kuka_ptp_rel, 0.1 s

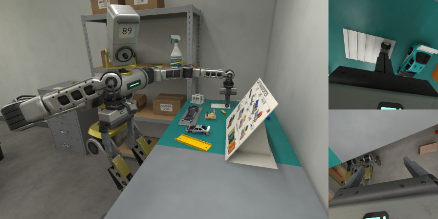R joints 148 86 -125 125 106 -106 40, 301 -355 969, 0 0 -100, 0 -100 0, 110. L joints 86 57 -91 44 -89 86 -90, 503 546 825, 0 0 -100, 98 22 0, 1. Torso joints 312. Base. Camera 707 -773 1294, -45 82 -37, 88 46 -4

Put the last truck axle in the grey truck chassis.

R: PTP_REL {A1 0.01, A2 0.05, A3 0.00, A4 0.02, A5 -0.02, A6 -0.02, A7 -0.01}
L: PTP_REL {A1 0.68, A2 0.15, A3 0.04, A4 0.26, A5 -0.20, A6 0.68, A7 0.13}
L: GRIP(0.2)
